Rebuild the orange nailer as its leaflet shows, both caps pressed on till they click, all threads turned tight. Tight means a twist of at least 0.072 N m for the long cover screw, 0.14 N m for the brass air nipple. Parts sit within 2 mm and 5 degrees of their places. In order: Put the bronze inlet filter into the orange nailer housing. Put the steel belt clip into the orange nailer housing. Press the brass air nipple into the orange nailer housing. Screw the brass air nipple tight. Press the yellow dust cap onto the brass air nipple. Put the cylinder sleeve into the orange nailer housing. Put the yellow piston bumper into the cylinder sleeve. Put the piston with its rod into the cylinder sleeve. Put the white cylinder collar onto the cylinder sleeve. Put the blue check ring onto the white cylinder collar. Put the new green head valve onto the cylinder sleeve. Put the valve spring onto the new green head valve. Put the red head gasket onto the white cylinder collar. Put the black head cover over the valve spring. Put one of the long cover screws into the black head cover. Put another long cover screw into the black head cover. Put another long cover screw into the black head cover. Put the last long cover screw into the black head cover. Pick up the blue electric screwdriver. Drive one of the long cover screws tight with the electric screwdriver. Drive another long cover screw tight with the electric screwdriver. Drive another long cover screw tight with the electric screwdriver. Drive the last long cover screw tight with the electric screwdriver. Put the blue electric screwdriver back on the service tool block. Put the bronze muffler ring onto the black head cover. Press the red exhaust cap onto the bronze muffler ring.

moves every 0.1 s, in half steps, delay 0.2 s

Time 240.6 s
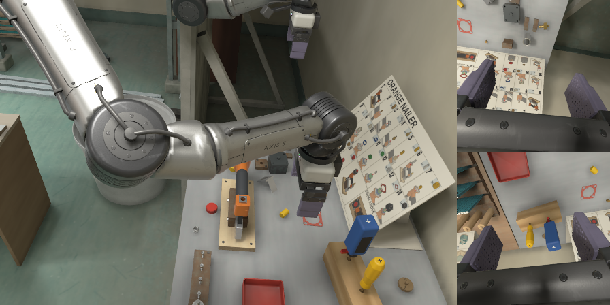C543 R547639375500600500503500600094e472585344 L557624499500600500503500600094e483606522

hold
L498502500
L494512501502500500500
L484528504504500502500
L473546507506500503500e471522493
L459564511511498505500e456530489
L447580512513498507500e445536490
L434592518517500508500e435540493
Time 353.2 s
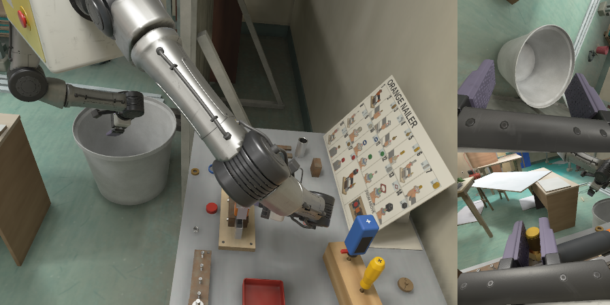C543 R520671405404500528528500596017e517611363 L406728534441572536483446582094e366658489

hold
hold
R502500498
R502500498500500500500
hold
hold
R500500500
hold
hold
hold
R500500500500500500511
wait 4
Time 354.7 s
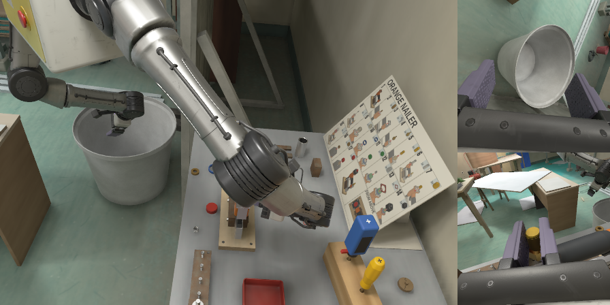C543 R520671405404500528528500596017e517612363 L406728534441572536483446582094e366658489

hold
R500492498
R502466498
R502440500
R502426498
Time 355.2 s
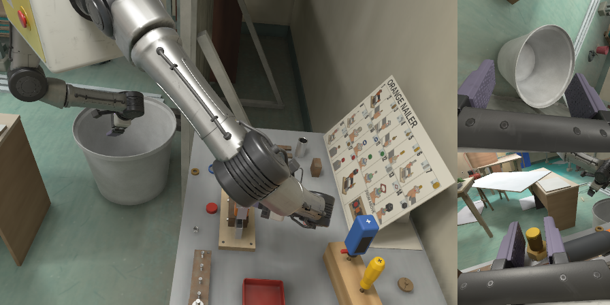C543 R520671405404500528528500596028e517611363 L406728534441572536483446582094e366658489

R500424498
R500424500
R502428504500500500537
R510446517497504494500
R520470534494508487500
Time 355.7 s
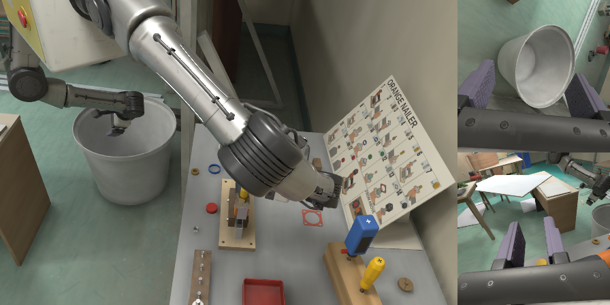C543 R520652405404501528528500596028e519595355 L406728534441572536483446582094e366658489

R530502551491512477500
R538528564491516471500
R540540568489518471500
R542542568488518469500
R542542568486518469500
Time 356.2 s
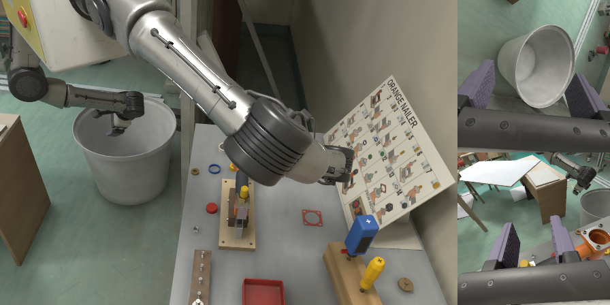C543 R527647416408518535536500593047e520590355 L407728534441572536483446582094e366658489

R544542567484518470500
R544542567483516472500
R542540568481516472500
R542540568481516472500
R544540565481518472500
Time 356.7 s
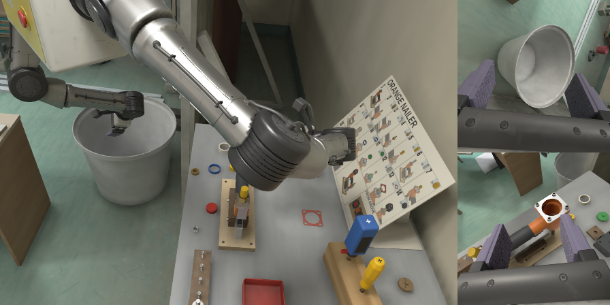C543 R538659434423547544550501587065e523600362 L406728534441572536483446582094e366658489

R544540565481518472500
R543540563481516474500
R543540563481516474500
R544540565481518472500e522520550
R543538563479516474500
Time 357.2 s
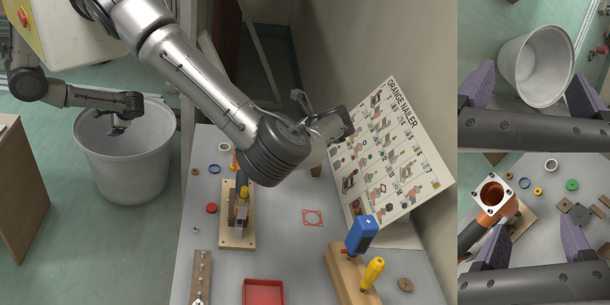C543 R550669452445572543563502577065e527608373 L406728534441572536483446582094e366658489

R543538561475516477500
R543538563473516477500
R543538563473518479500
R543538561473518479500
R543538560473516479500
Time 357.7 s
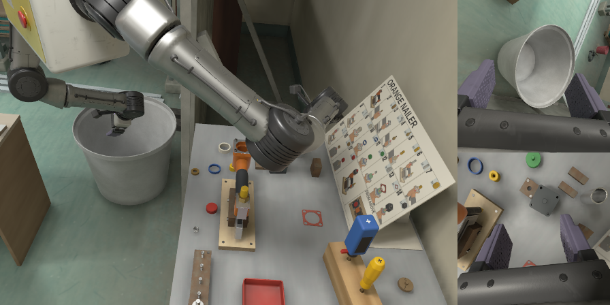C543 R562680470470590532575501567065e533615390 L406728534441572536483446582094e366658489

R543538560473516479500
R541538560472516481500
R539538558472516481500
R536540550476514481500
R524544532485510488500
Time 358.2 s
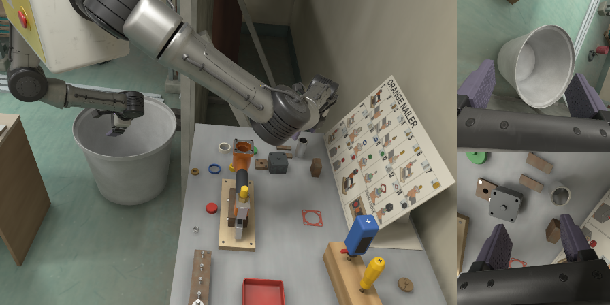C543 R574690487491599512584501554065e536620415 L406728534441572536483446582094e366658489

R510544513493504495500
R502528502
hold
hold
hold
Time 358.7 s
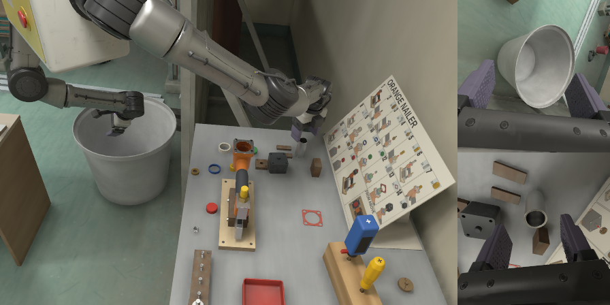C543 R579700495501600500588499547065e534623434 L406728534441572536483446582094e366658489

R504514502500500500480
R506528503
R502532504
R500530502
R500518500
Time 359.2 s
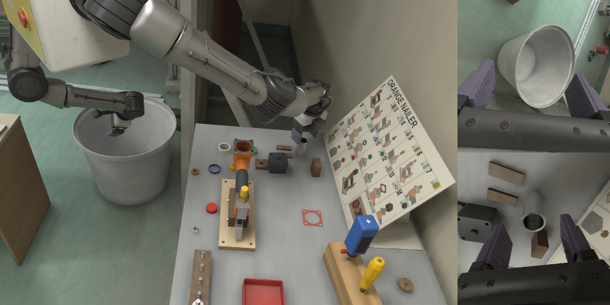C543 R580703495501600500588499547065e532624437 L407728534441572536483446582094e366658489

hold
hold
R500500500498500500460
R500502500498500500460
R500500500500500500463
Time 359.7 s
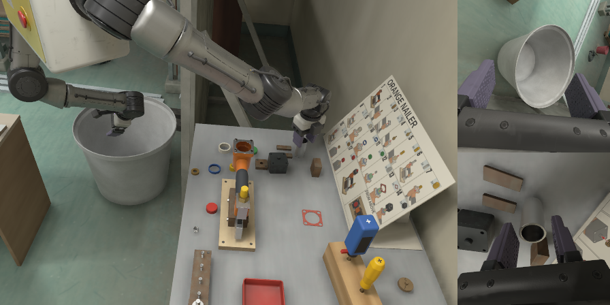C543 R580707495501600500588499547045e531625441 L407728534441572536483446582094e366658489

hold
hold
hold
hold
R500474500
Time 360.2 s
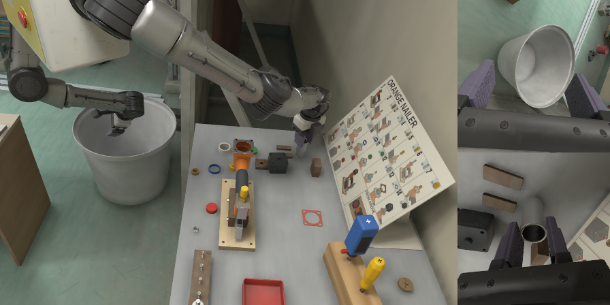C543 R580707495501600500588500547032e531625441 L406728534441572536483446582094e366658489

R500448500e522478463
R504436500e525472459
R502434500e522474463
R498432500
R500424500
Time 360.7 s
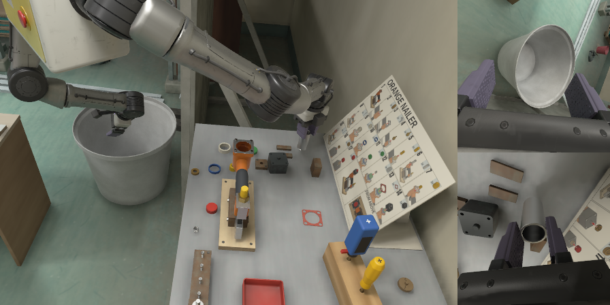C543 R580697495501600500588499547032e534621435 L407728534441572536483446582094e366658489

R502412500
R500400500
R500394500
R500394500e524454477
R500394500
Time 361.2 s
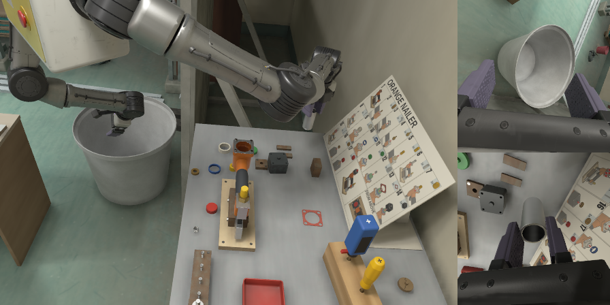C543 R580673495501600500588499547032e540613425 L406728534441572536483446582094e366658489

R500398500
R498418500
R498442502
R500470500
hold
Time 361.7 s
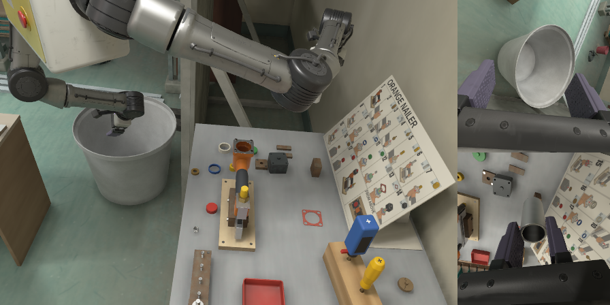C543 R580647495501600500588499547032e545603421 L407728534441572536483446582094e366658489

R500498500
hold
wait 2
B497497495
B489487481
B480475464
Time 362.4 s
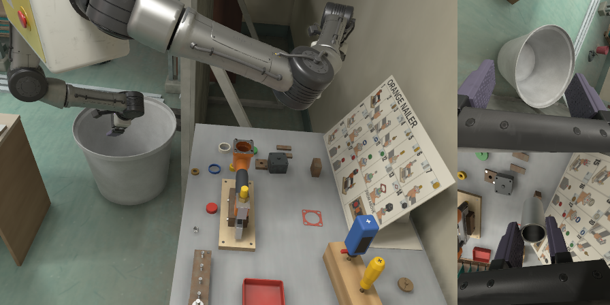C543 R580645495501600500588500547032e546601421 L406728534441572536483446582094e366658489

B474467452
B474466450
B480472460
B490484478
hold
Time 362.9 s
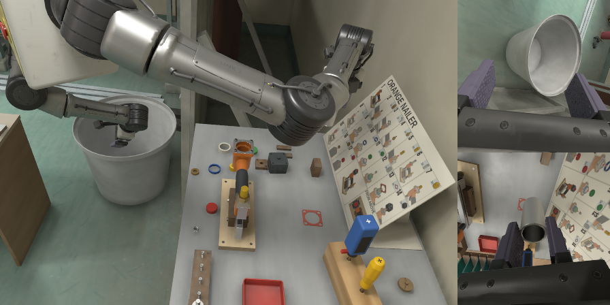C543 R582645455501600500594499535032e538601387 L416728516446572543494446584094e370658478

hold
hold
hold
hold
hold
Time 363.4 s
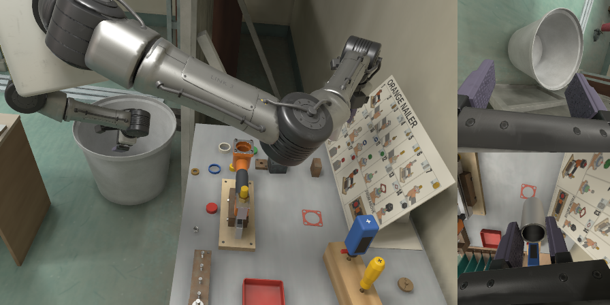C543 R582645445501600500595500532032e536601378 L418728513448572545498446584094e371658476

hold
hold
R496500500500498500500
R474500501500490500500
R446502504500482500500
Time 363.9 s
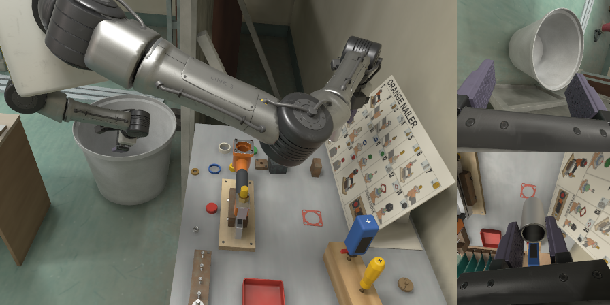C543 R582645445501600500595500531032e536601378 L418728513448572545498446584094e371658476

R424504505500474500500
R410508506500470502500
R406510505500468502500
R404512507498466500500
R404512507498466500500e492508481
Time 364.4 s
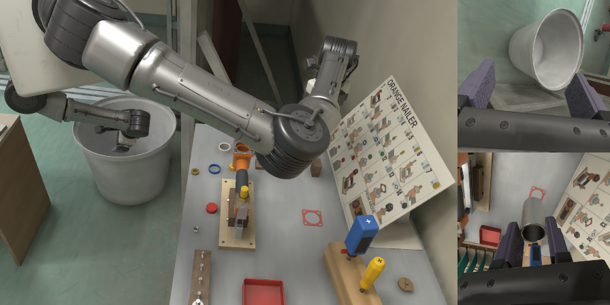C543 R567646446501600500588499548032e534604371 L418728513448572545498446584094e371658475

R404514507500468502500e492508485
R404514507500468502500
R406516507500466502500
R410520506500466502500
R422522505500470500500
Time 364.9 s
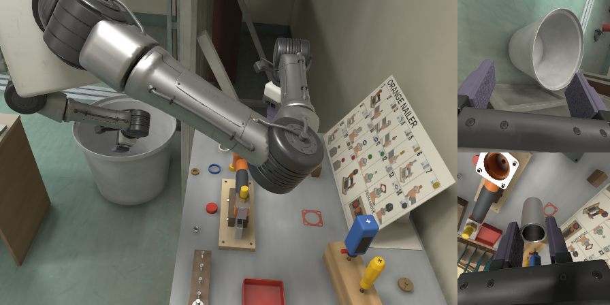C543 R541649447501600500569499573032e531607366 L418728513448572545498446584094e371658475

R448530504500482500500
R476534503
R492524501
R498508500500500500500
hold
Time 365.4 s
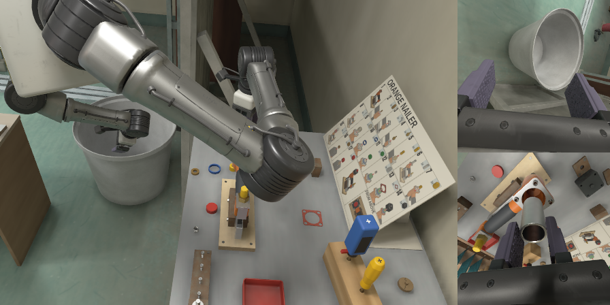C543 R524656449501600500552499585032e528613367 L418728513448572545498446584094e371659475

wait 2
R502502502
R504506502500500498500
R502510502
R500512500
R500512500
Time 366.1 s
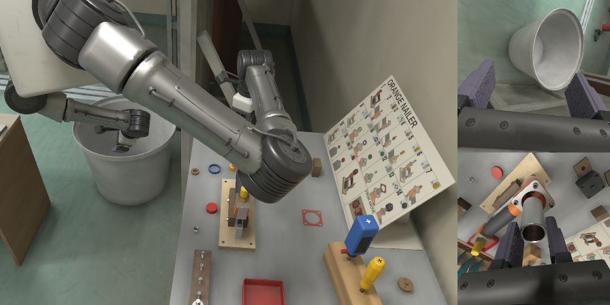C543 R524658449501600500552499586032e528613367 L418728513448572545498446584094e371659475

R500510500
R500510500
R500510500
R500510500
R502510500
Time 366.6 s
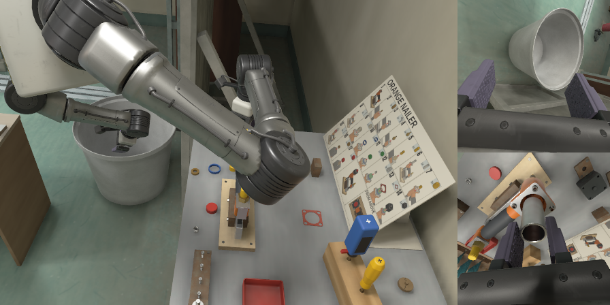C543 R524661449502600500552499586032e527615367 L418728513448572545498446584094e371658475

R502512500
R500512500
R498510500
R500510500
R500510500
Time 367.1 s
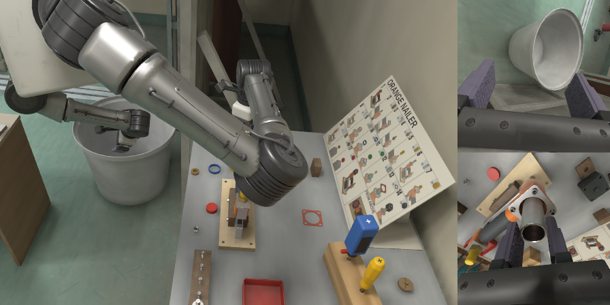C543 R524664449502600500552499586032e526616367 L418728513448572545498446584094e371659475

R500510500
R500510500
R500510500
R500512500
R500512500e502496500
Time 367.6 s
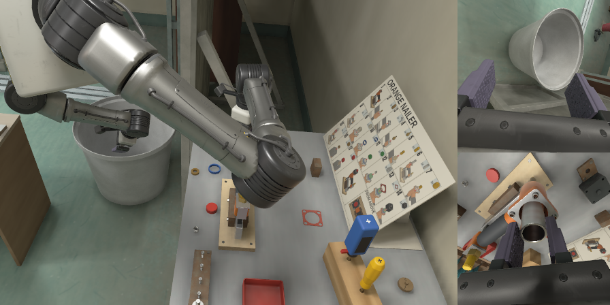C543 R524667449502600500552499586032e526617367 L418728513448572545498446584094e371659475

R500510500e502496500
R502510500
R500510500
R500510500
R500510500
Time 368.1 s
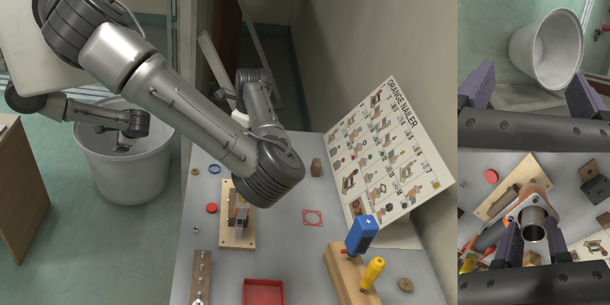C543 R524670449502600500552499586032e526617367 L418728513448572545498446584094e371658475

R500512500
R500512500
R500508500
hold
R500500500
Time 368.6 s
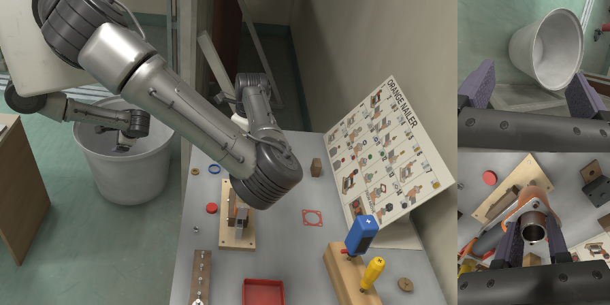C543 R524674449502600500552499585032e525619368 L418728513448572545498446584094e371658475

hold
hold
hold
hold
hold
R500500502500500500511
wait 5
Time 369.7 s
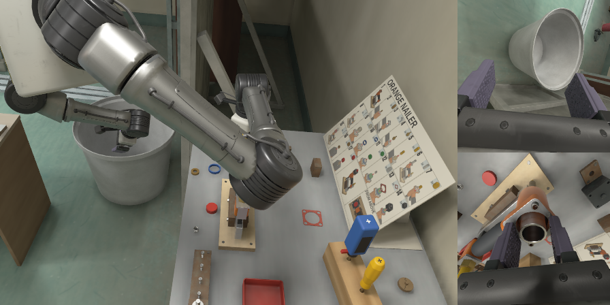C543 R524674449502600500552499586043e525619368 L418728513448572545498446584094e371658475

R498490500
R498464500
R491446511500500500515
R476450533
R456468553
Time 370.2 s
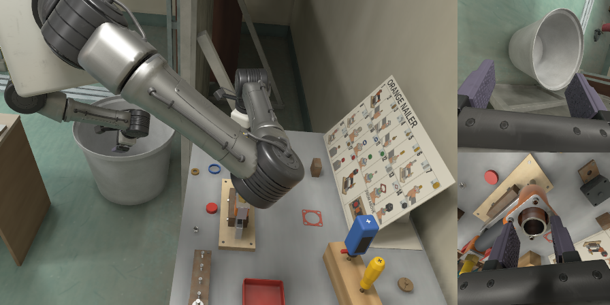C543 R524669449502600500552499585043e525618368 L418728513448572545498446584094e371658475

R441490569
R447518568498496496500e497528579
R475560547492490487500e491526563
R501590528492486481500e485528544
R508602519492484479500e480532538
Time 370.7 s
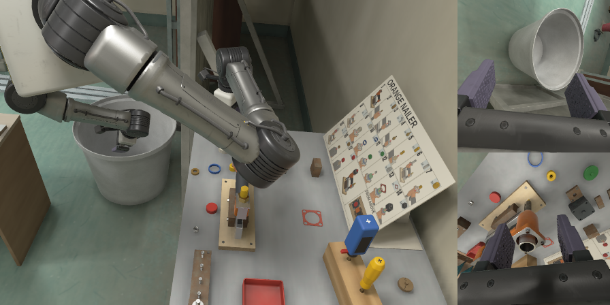C543 R512666465504600499550499587058e527622383 L418728513448572545498446584094e371658475

R510602521489484477500e479532543
R511602523489484477500e475530547
R513602523492484479500e473530547
R512600521492484479500e469530548
R512592517492486481500e469528544
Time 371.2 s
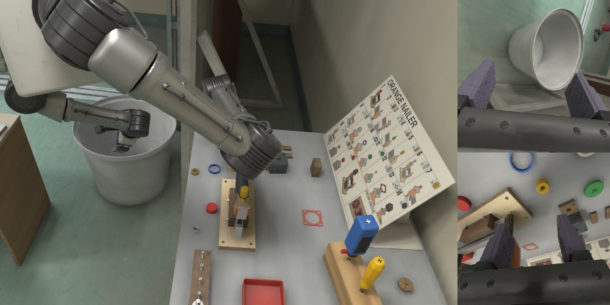C543 R515694471525596491537499593058e521630396 L418728513448572545498446584094e371658475

R513572509e477520529
R514550498500498496500
R509524495
hold
hold
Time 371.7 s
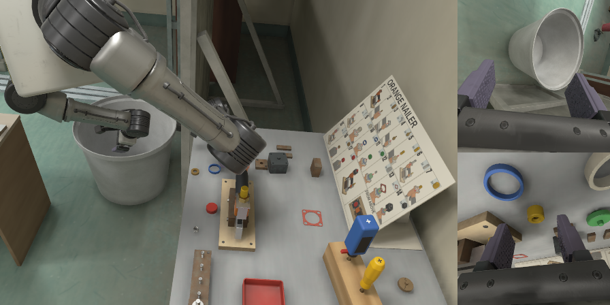C543 R518713473536593489529500596058e514636405 L418728513448572545498446584094e371658475

hold
R508512501500500500480
R513526505
R514532502
R512528499
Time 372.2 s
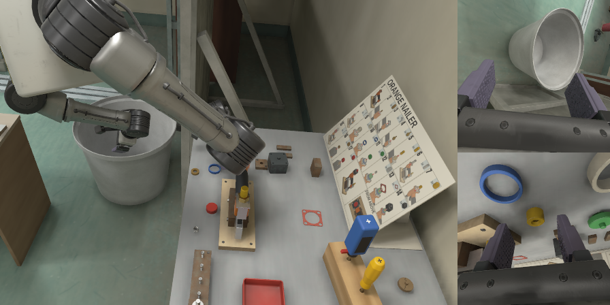C543 R519715474536593489529500596058e514636406 L418728512448572545498446584094e371658475

R508516497
hold
hold
R500500502500500500462
R500500500
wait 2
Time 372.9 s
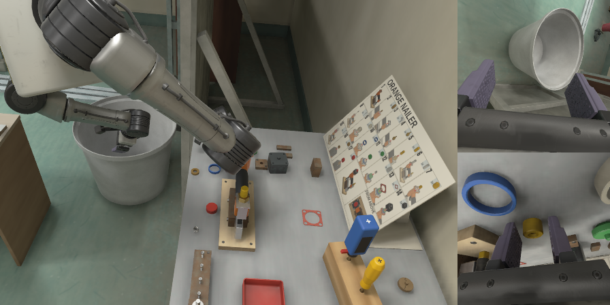C543 R521720474536593489529500596038e512638407 L418728513448572545498446584094e371658475

hold
hold
hold
hold
hold
hold
